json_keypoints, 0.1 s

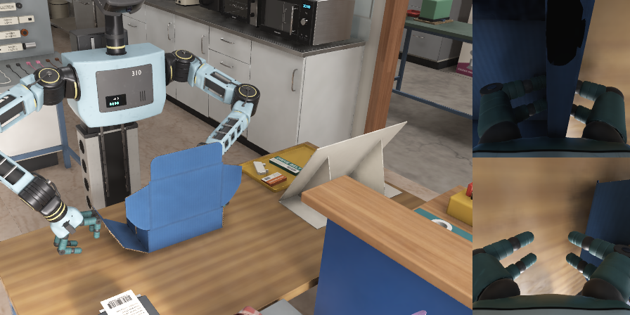R 463 -282 44, 0 50 -87, 1 87 50, 44, tips 19 -30 114, 19 30 114, -19 30 114, -19 -30 114. L 469 109 0, 1 1 -100, 1 100 1, 7, tips 19 13 109, 19 -10 109, -19 -11 108, -19 13 108. Base. Camera 1599 -583 890, -73 51 -45, 56 83 3
{"right": {"points": [462.8, -341.6, 148.3, 463.1, -309.4, 28.4, 463.6, -254.3, 60.1], "thumb": [18.6, -30.0, 114.2], "index": [18.6, 29.7, 114.1], "middle": [-18.6, 30.0, 114.0], "ring": [-18.6, -30.1, 114.2]}, "left": {"points": [468.2, 108.2, 120.4, 469.5, 122.5, 0.5, 469.2, 95.4, 0.4], "thumb": [18.6, 12.9, 108.7], "index": [18.6, -10.5, 108.9], "middle": [-18.6, -10.5, 108.2], "ring": [-18.6, 12.9, 108.4]}, "base": [0.0, 0.0, 0.000]}

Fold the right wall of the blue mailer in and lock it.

{"right": {"points": [462.7, -311.9, 155.5, 463.3, -279.7, 35.6, 463.8, -224.5, 67.3], "thumb": [18.6, -30.1, 114.0], "index": [18.6, 29.7, 113.7], "middle": [-18.6, 30.3, 113.6], "ring": [-18.6, -30.6, 113.7]}, "left": {"points": [468.6, 108.5, 117.9, 469.6, 121.9, -2.1, 469.4, 96.2, -2.2], "thumb": [18.6, 11.6, 107.8], "index": [18.6, -10.1, 108.9], "middle": [-18.6, -10.0, 107.5], "ring": [-18.6, 11.9, 108.1]}, "base": [0.0, -0.1, 0.000]}
